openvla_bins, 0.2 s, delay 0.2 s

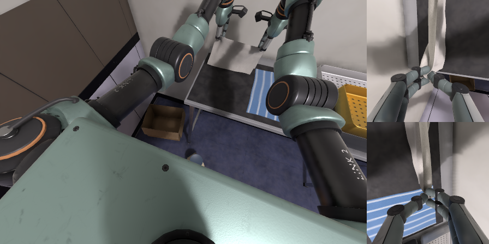R 353 -335 541, 16 15 98, 40 -91 7, 0, tips 0 -8 146, 12 4 146, -12 2 145. L 177 -411 579, 19 13 97, -39 92 -5, 0, tips 0 8 145, 12 -4 146, -12 -3 146. Base. Camera 1313, -2 -45 -89

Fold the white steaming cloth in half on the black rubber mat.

130 118 116 135 129 123 0 128 127 129 128 128 128 128 129 129 128 119 115 134 127 124 0 128 128 128 128 128 128 128 128 128 128 128 128
